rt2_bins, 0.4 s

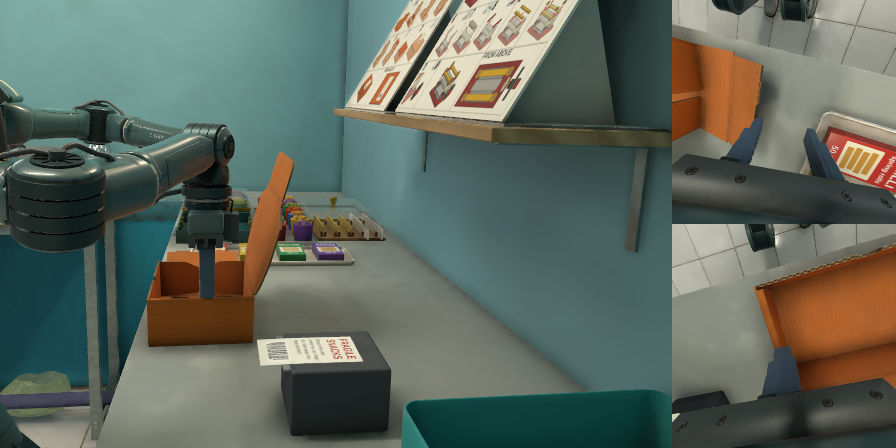R 457 -122 83, 0 -1 -100, 3 100 -1, 0. L 448 269 53, 0 -23 -97, 1 97 -23, 54. Base. Camera 461 -1040 361, 19 96 -19, 98 -19 4

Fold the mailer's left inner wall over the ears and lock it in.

0 128 128 128 128 128 128 255 128 105 135 69 128 127 94 128 128 128
